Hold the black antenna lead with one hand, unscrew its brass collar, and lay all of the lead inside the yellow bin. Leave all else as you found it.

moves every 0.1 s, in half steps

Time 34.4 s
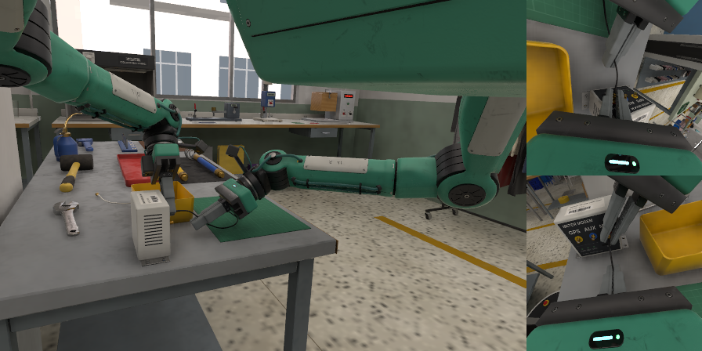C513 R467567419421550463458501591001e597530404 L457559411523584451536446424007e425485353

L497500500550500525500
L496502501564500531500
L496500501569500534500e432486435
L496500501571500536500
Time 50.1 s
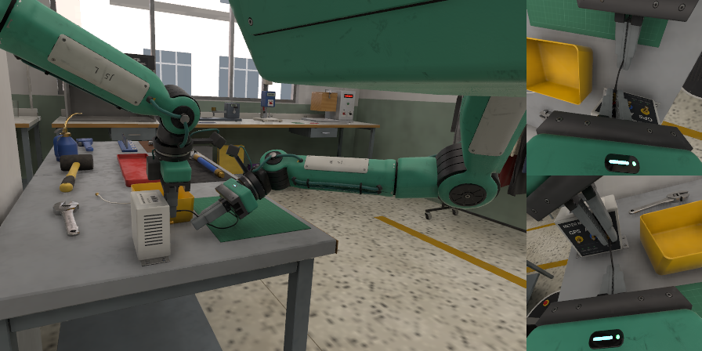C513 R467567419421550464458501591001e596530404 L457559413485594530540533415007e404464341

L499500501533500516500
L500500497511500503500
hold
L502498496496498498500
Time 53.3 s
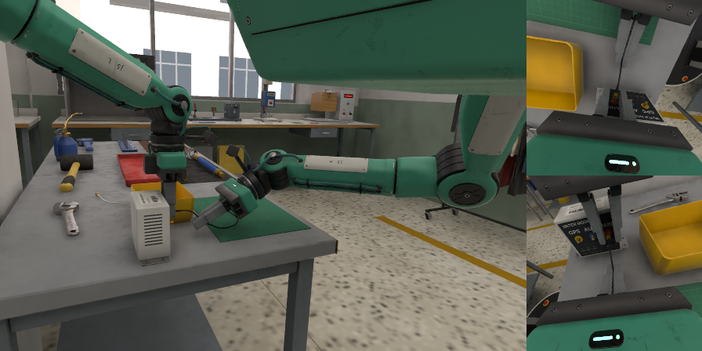C513 R467567419421550464458501591001e597530404 L456560412504599490544489411018e409464347

L507496493431500463500
L506496495438500468482
L503496494460500480500
L502496496485500492500
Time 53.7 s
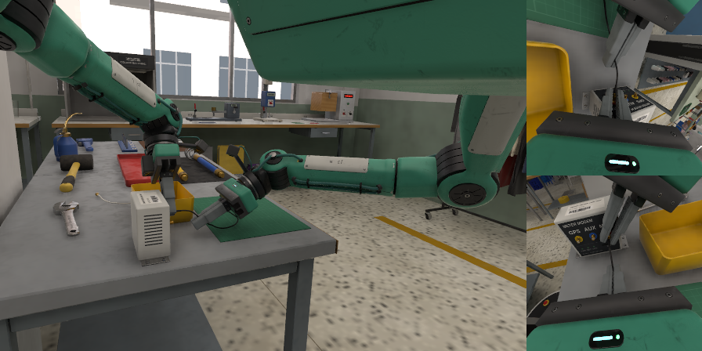C513 R467567419421550464458501591001e597530404 L457559411525582449536443426008e425474357

hold
L499498499501500501500
hold
hold
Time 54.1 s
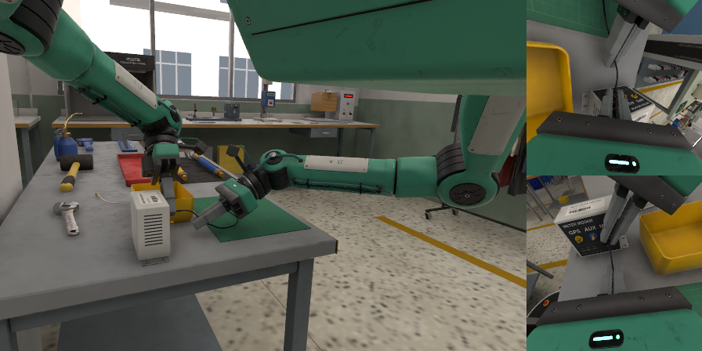C513 R467567419421550464458501591001e597530404 L457559411525581448535442426007e426475357

L497500500526500514500
L497502503553500528500
L494502503568500533500
L494502503571500533500
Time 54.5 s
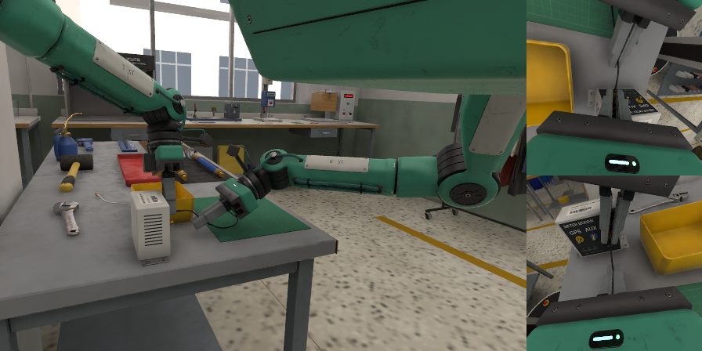C513 R467566418421550464458500591001e597530404 L457559412510597477542475413007e413466350

L494500503569500534500e452454462
L494500503569500534500
L496500501565500533500
L496500501558500528511
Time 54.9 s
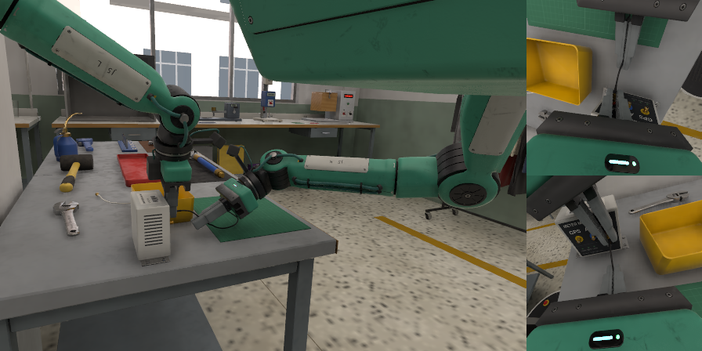C513 R467566419421550464458501591001e597530404 L457559413486595528540532414007e406459344

L497498500537500517500
hold
L499500499
hold
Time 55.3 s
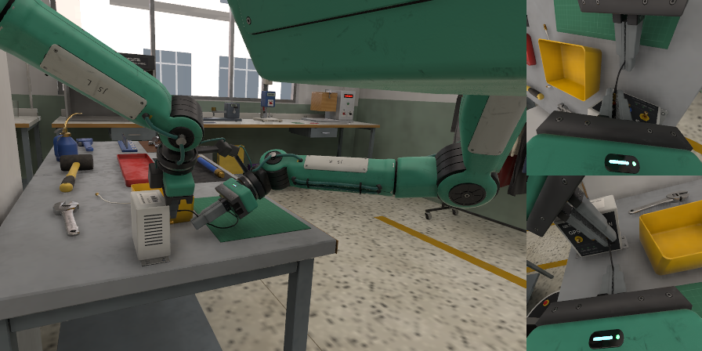C513 R467566419421550464458501591001e597530404 L457559413479587544537548421007e405462343

hold
L499500499501500499500
hold
L500498497499500499500
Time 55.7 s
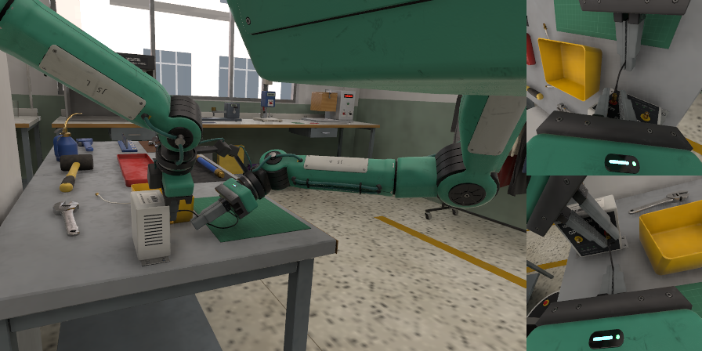C513 R467567419421550464458501591001e597530404 L456559413479587544538548421018e405462342

L500500494476500489500
L499500496453500478500e508478515
L500498497438498470500e515494519
L504498496432498467500
